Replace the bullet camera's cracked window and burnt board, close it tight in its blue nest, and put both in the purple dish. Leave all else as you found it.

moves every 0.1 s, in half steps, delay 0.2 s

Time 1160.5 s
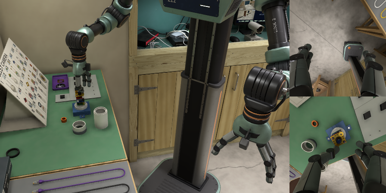C532 R434665527500600500519500598040t500496644i512554646m488554647e470599598 L568634386500600500418500558126t500575645i512426647m488426647e612601447

R502498502
Rt500499500
Rt500500498
Rt500501498
hold
hold
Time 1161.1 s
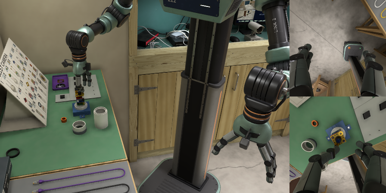C532 R434664527500600500519500598040t500497643i512554646m488554647e470599598 L568634386500600500418500558126t500575645i512426647m488426647e612601447

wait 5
R500500502500454500500
R498502502500406500500
R498502500500384500500
R498500500500380500500
R498498500500380500500
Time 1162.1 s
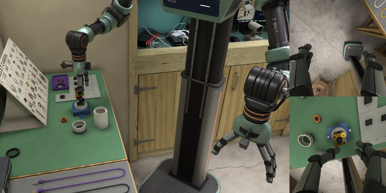C532 R434665527500600500488500599039t500497642i512554646m488554647e470599598 L568634387500600500418500558126t500575645i512426647m488426647e612601447

R498498500500380500500
R500498500500380500500
R502500500500382500500
R502500498500380500500
R502498498500382500500
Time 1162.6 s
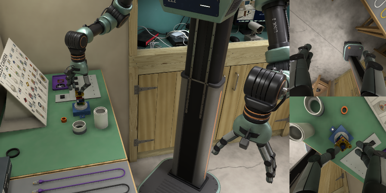C532 R433665527500600500404500528039t500497642i512554646m488554647e470600597 L568634387500600500418500558126t500575645i512426647m488426647e612601447

R502498498500380500500
R502498498500380500500
R502498498500382500500
R504498500500382500500
R504498500500382500500
